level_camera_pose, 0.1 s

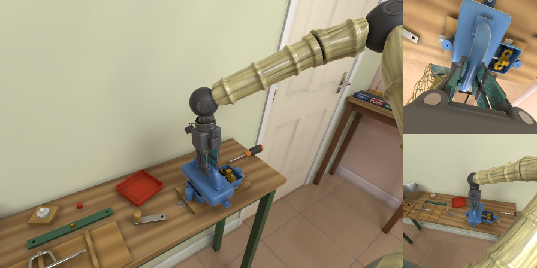R 61 517 612, 14 99 -10, 82 -6 56, 21. Base. Camera 1514, 4 53 84, 100 -7 0
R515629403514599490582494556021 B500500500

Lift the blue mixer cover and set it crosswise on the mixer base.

R515629403514599490582494556050
